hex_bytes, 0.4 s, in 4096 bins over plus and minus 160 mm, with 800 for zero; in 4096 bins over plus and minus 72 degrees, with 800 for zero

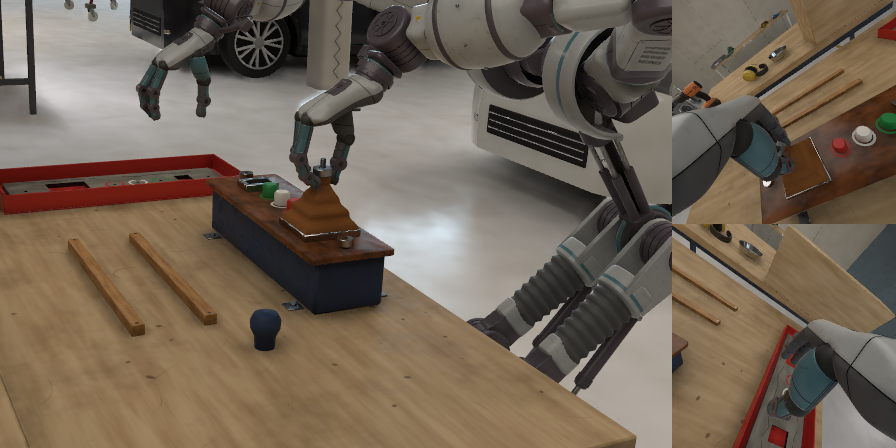R -304 410 1961, -1 100 0, -88 -1 -47, 79, tips 21 8 153, 30 108 155, 5 108 155. L 1 410 1515, -1 100 -1, 87 1 50, 20, tips 21 -38 154, 29 -77 155, 6 -78 155. Base. Camera 606, 2 31 95, 100 -6 0

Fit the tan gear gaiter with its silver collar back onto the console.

800800800800800800553800800800800800800800800800800800800800800800C8F8008438038017C87FC7FF7CC7FC800800800
